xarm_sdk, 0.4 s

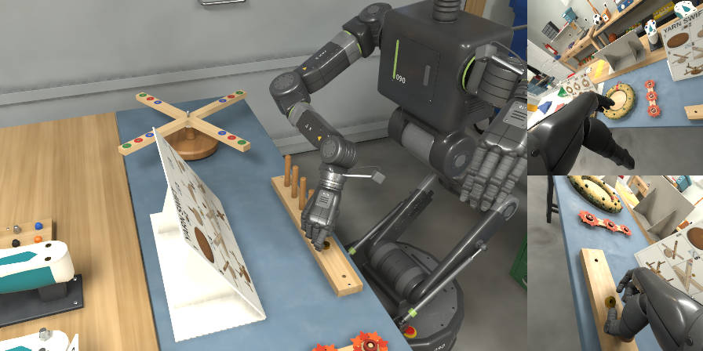R 442 162 33, 0 0 -100, 82 57 0, 19, tips 16 23 107, 17 70 107, 6 43 74, -10 40 66, -21 39 60. L 362 465 384, 0 0 -100, -96 -29 0, 96, tips 15 12 123, 21 -106 124, 4 -106 125, -13 -107 122, -28 -104 102. Base. Camera 990 866 852, -39 -72 -58, -88 47 0
right.set_servo_cartesian([442.1, 162.1, 32.9, -179.9, -0.3, 124.9])
right.set_gripper_position(166)
right.move_thumb(16.4, 23.1, 106.5)
right.move_index(16.8, 70.4, 107.5)
right.move_middle(6.1, 43.5, 74.4)
right.move_ring(-9.8, 40.2, 66.1)
right.move_little(-21.2, 39.0, 59.7)
left.set_servo_cartesian([362.2, 464.5, 383.5, -179.8, -0.2, -72.9])
left.set_gripper_position(850)
left.move_thumb(15.1, 12.0, 123.1)
left.move_index(21.1, -105.7, 124.2)
left.move_middle(4.0, -106.2, 125.3)
left.move_ring(-12.5, -106.9, 121.6)
left.move_little(-28.1, -104.4, 102.2)
base.move(0.0, 0.0, 0.0)

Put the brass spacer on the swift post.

right.set_servo_cartesian([442.1, 161.9, 16.2, -180.0, -0.3, 124.9])
right.set_gripper_position(165)
right.move_thumb(16.5, 22.9, 106.6)
right.move_index(16.3, 70.4, 107.4)
right.move_middle(6.0, 43.5, 74.7)
right.move_ring(-9.8, 40.2, 66.2)
right.move_little(-21.0, 39.0, 59.8)
left.set_servo_cartesian([362.4, 464.2, 383.8, -179.8, -0.2, -72.9])
